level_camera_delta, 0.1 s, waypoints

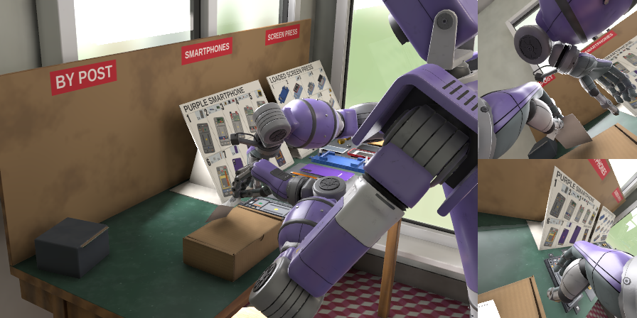R 52 545 1309, 0 100 1, -12 -1 99, 34, tips 15 22 125, 21 72 125, 4 71 125, -13 72 121. L 21 502 1178, -64 64 43, 53 77 -35, 0, tips 14 -41 124, 20 -51 125, 4 -55 125, -12 -47 121. Base. Camera 662, 1 34 94, 100 -2 0

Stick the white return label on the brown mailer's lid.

R475504462500500501499t500500500i500500500m500500500r500500500 L511528495500500500500t505488496i500511496m500504498r500500500 B500500500
